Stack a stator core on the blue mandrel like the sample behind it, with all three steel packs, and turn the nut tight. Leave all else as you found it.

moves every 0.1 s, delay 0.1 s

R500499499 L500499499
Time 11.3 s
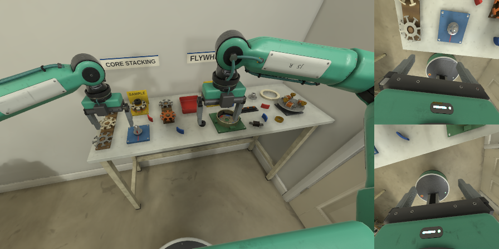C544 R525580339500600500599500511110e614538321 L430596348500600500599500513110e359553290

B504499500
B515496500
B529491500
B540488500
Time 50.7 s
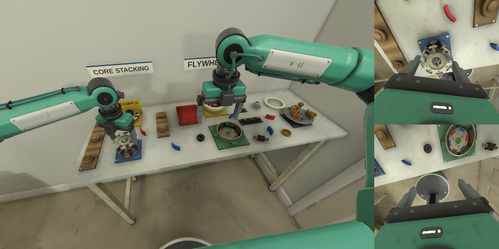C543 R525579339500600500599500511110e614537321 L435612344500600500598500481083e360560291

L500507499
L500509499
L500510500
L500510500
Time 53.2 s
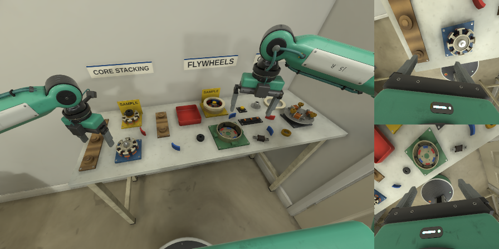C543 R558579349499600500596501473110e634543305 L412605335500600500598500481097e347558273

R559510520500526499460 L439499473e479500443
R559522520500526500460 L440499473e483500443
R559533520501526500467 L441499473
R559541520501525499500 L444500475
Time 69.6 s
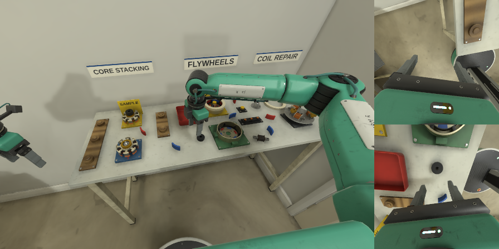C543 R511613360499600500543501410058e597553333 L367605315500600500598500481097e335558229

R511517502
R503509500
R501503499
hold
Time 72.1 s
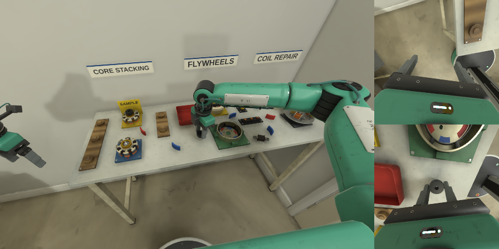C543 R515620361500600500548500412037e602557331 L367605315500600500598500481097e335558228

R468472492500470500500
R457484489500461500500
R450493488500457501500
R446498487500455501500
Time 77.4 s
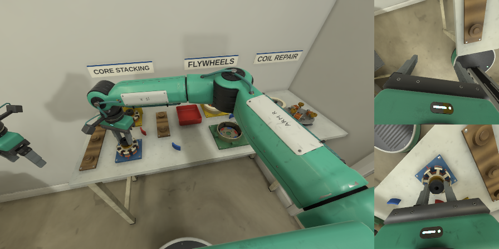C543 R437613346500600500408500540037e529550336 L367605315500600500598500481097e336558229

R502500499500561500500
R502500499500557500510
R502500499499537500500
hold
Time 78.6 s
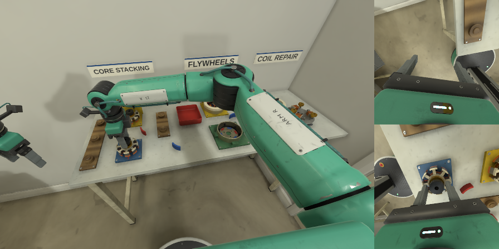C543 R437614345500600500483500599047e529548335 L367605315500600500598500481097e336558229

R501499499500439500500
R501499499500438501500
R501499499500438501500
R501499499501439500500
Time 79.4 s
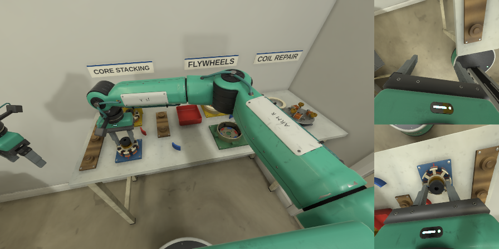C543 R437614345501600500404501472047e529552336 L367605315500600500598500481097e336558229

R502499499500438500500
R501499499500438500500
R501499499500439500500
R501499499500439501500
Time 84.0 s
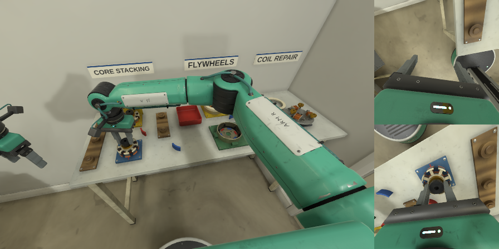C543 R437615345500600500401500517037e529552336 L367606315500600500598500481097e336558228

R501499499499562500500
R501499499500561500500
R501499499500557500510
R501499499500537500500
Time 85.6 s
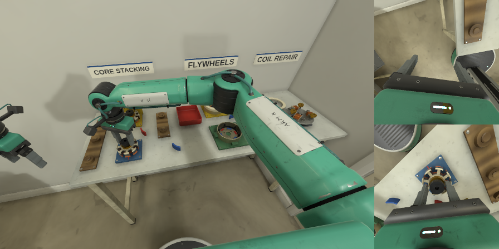C543 R437615345500600500401500516047e529552336 L367606315500600500598500481097e336558229

R501499499500438500500
R501499499500438500500
R501499499500439501500
R501498500500438501500
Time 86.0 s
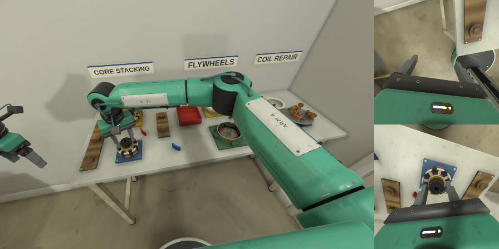C543 R437615345501600500426501433047e529553336 L367606315500600500598500481097e336558229

R501498500500439500500
R501499499500439500500
R501499498500438500500
R501499499500438500500
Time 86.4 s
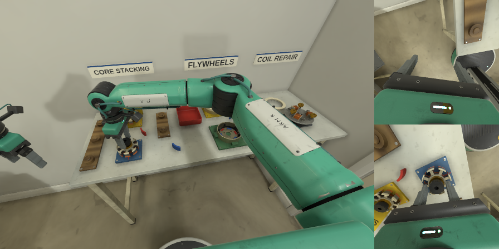C543 R437614345500600500506500400047e529554336 L367606315500600500598500481097e336558229

R501499499500439501500
R501499499500439501500
R501499500500439500500
R501499499500438500500
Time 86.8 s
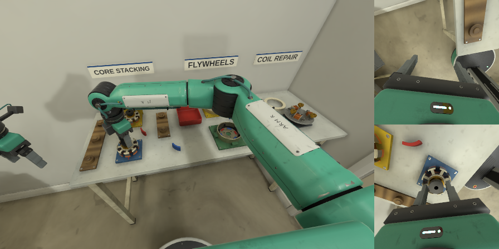C543 R437614345500600500582500442047e530555336 L367606315500600500598500481097e336558229

R501499499500438500500
R501499499501439501500
R501499499500438501500
R501499499500438500500
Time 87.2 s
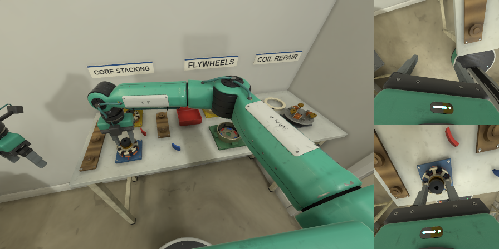C543 R437615345500600500596500527047e530556336 L367606315500600500598500481097e336558229

R501499499500438500500
R501499499501443500488
R501499500501463500500
R501499499500486500500
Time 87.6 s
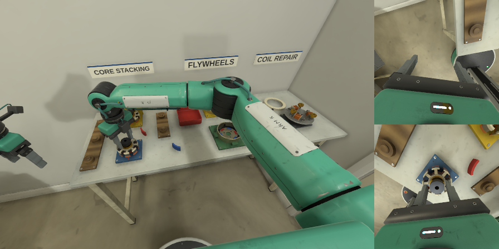C543 R437615345500600500540500592045e530557336 L367606315500600500598500481097e336558229

R501499499500497500495
hold
hold
R501499499500525500500
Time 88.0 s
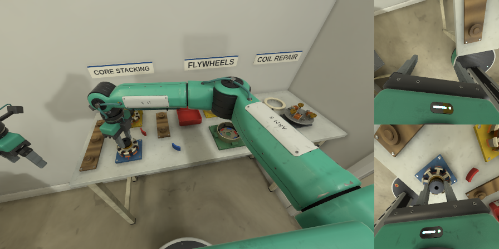C543 R437615345500600500528500596038e529557336 L367606315500600500598500481097e336558228

R501499499500550500500
R501499499500562500500
R501499499500562500500
R501499499500561500500
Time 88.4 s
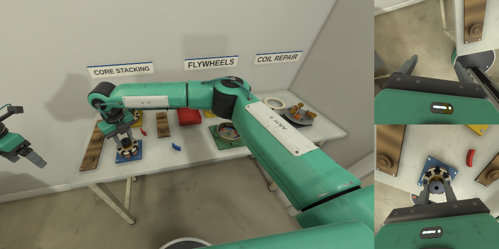C543 R437615345500600500576500565038e529556336 L367606315500600500598500481097e336558228

R501499499500561500500
R501499499500561500500
R501499499500562500500
R501499499500561500500
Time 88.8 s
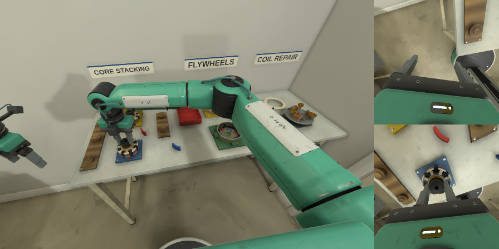C543 R437615345500600500598500482038e529556336 L367606315500600500598500481097e336558229

R501499499500562500500
R501499499500561500500
R502499499500561500500
R502499499500562500500
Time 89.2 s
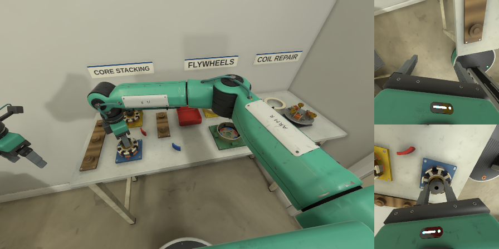C543 R437615345500600500547500412038e529555336 L367606315500600500598500481097e336558228

R502499499500562500500
R502499499500562500500
R502499499500561500500
R502499498500562500500
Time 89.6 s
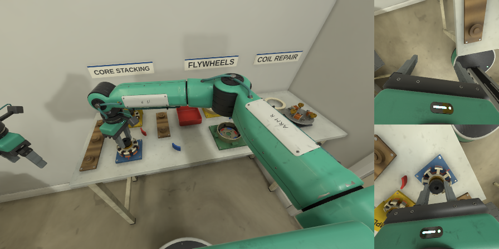C543 R437615346500600500461501408038e529554336 L367606315500600500598500481097e336558228

R502499498500561500500
R502499498500561500500
R501499498500561500500
R501499498500561500500
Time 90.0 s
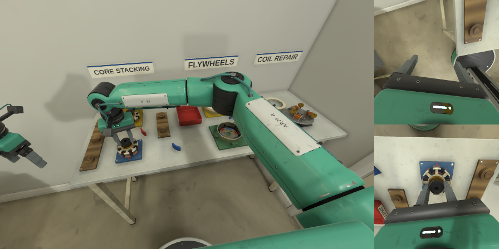C543 R437615345500600501404500473038e529553336 L368606315500600500598500481097e336558228

R501499498500561500500
R501499498500562500500e498493498
R501499498500562500500
R501499498500562500500
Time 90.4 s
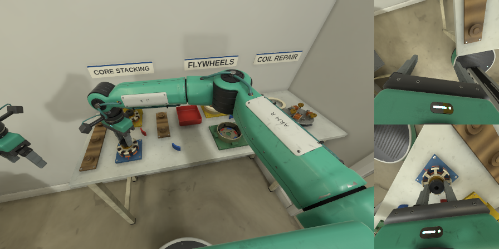C543 R437614345500600500419500558038e529551335 L367606315500600500598500481097e336558228

R501499498500558500510
R501499499500536500500
R501499499500514501500
hold
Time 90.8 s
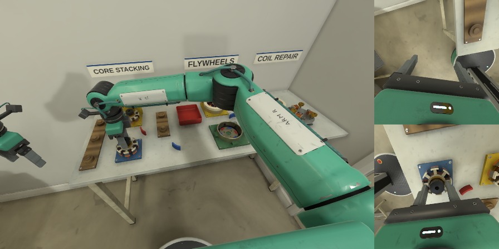C543 R437614345501600500481500598048e528548335 L367605315500600500598500481097e336558229

hold
hold
R501499500500475500500
R501499500500450500500
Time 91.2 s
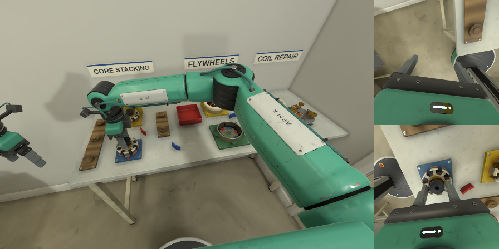C543 R437614345500600500483500599048e529548335 L367605315500600500598500481097e336558229

R502499499500439500500
R502499499500439500500
R501499499501438500500
R500499499501438501500
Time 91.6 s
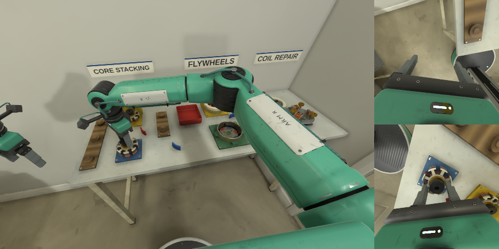C543 R438614345500600500418500558048e529550336 L367605315500600500598500481097e336558229

R501499499500439501500
R502499499500438500500
R501499499500438500500
R500499499500439500500
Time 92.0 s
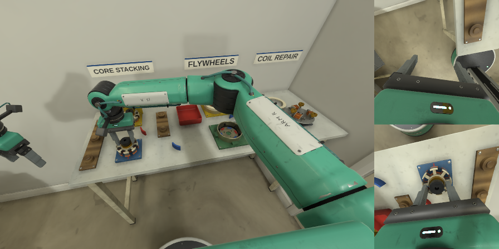C543 R438614345500600500404500471048e529552336 L367605315500600500598500481097e336558229

R501499499500438501500
R501499499500439501500
R502499500501439501500
R501499499501438500500
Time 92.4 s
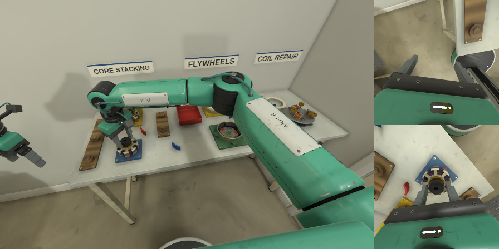C543 R437614345500600500462500407048e529553336 L367605315500600500598500481097e336558229

R501499499500439500500
R501499499500438500500
R501499500500438500500
R501499499500439500500
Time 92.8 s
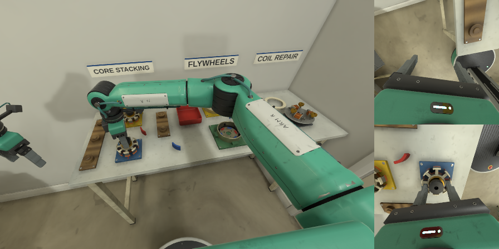C543 R437614345500600500549500413048e529554336 L367605315500600500598500481097e336558229

R501499499500439501500
R501499499500439501500
R501499499500439500500
R501499499500438500500
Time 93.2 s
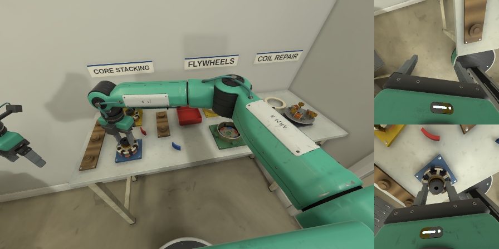C543 R437614346500600500599500483048e530555336 L367605315500600500598500481097e336558229

R501499499500438500500
R501499499501438500500
R501499499501439501500
R501499499500443500487
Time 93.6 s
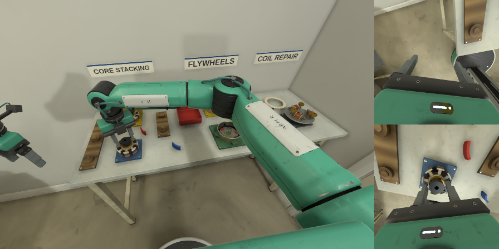C543 R437614345500600500574500567048e529556336 L367605315500600500598500481097e336558229

R501499499500464500500
R501499499500486500500
R501499499500497500497
hold
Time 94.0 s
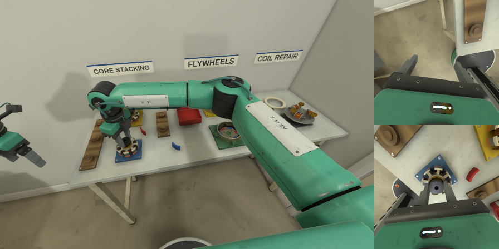C543 R437614345500600500529500596037e530556336 L367605315500600500598500481097e336558229

hold
R501499499500525500500
R501499499500550500500
R501499499500561500500
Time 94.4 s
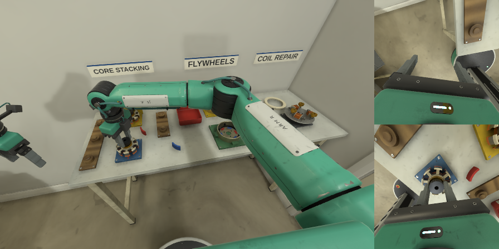C543 R437614345500600500540500592037e529556336 L367605315500600500598500481097e336558229

R501499499500562500500
R501499499500562500500
R501499499500561500500
R501499499500561500500
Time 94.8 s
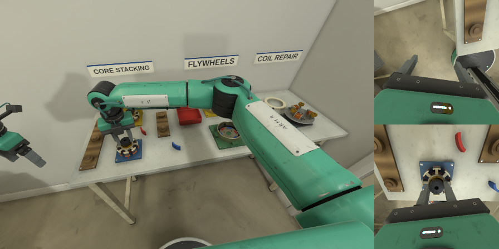C543 R437614345500600500596500526037e529556336 L367605315500600500598500481097e336558229

R501499499500561500500
R501499499500562500500
R501499499500562500500
R501499499500561500500
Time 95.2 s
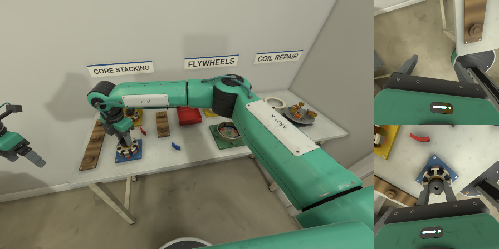C543 R437614345500600500581500441037e529555336 L367605315500600500598500481097e336558229

R502499499500562500500
R502499499500562500500
R502499499500562500500
R502499499500561500500
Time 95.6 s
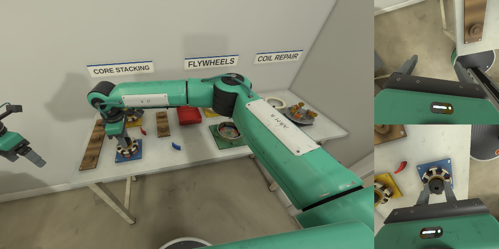C543 R437614345500600500504500400037e530554336 L367605315500600500598500481097e336558229

R502499498499562500500
R502499498499561500500
R502499498499561500500
R502499498500561500500
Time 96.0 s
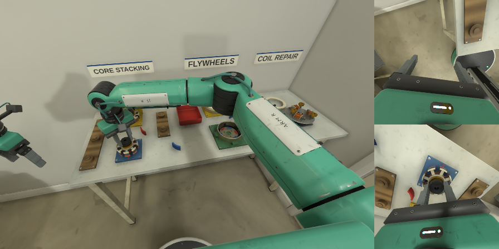C543 R437614345500600500424500434037e530553336 L367605315500600500598500481097e336558228

R501499498500561500500
R501499498499562500500
R501499498499562500500
R501499498499561500500
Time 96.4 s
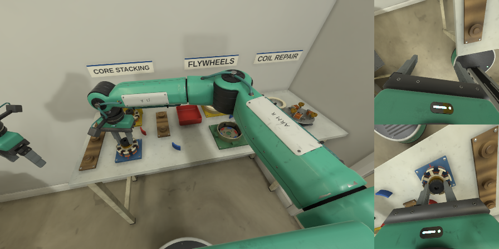C543 R437614345500600501402500518037e529552336 L367605315500600500598500481097e336558229

R501499498500562500500
R501499498500562500500
R501499498499557500510
R501499499499536500500
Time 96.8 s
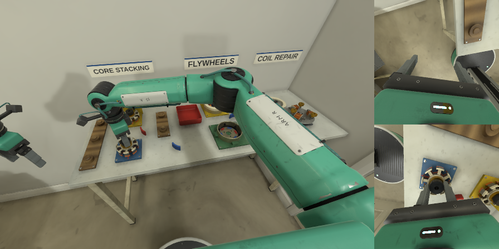C543 R437614345500600501452499588037e529550335 L367605315500600500598500481097e336558228

R502499499500514500500
hold
R501499500500500500500
hold
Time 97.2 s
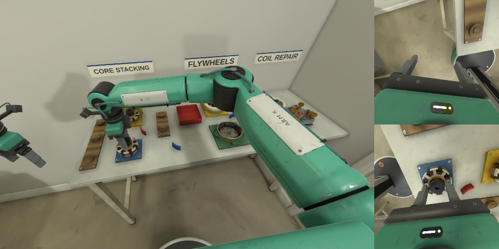C543 R437614345500600500483500599047e529549336 L367605315500600500598500481097e336558229

hold
hold
R501499499500478500500
R501499499500455500500
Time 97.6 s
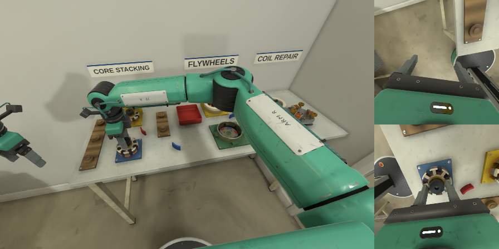C543 R437614345500600500483500599047e529549335 L367605315500600500598500481097e336558229

R501499499500445501500
R502499499500444501500
R502499499501443500500
R501498499501444500500
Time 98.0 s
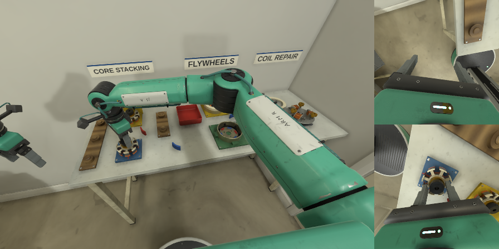C543 R437614345500600500422500563047e529551336 L367605315500600500598500481097e336558229

R500498499500444500500
R501499499500445500500
R501500499500445501500
R501499499500445501500
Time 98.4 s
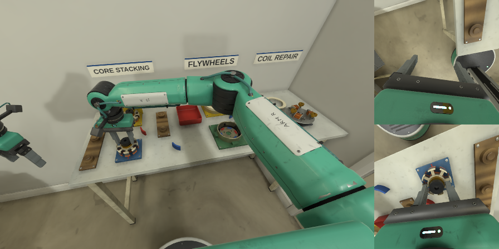C543 R437614345501600500401501486047e529552336 L367605315500600500598500481097e336558229

R501499499500445500500
R501499499500443500500
R501499499500443500500
R501499500501445501500
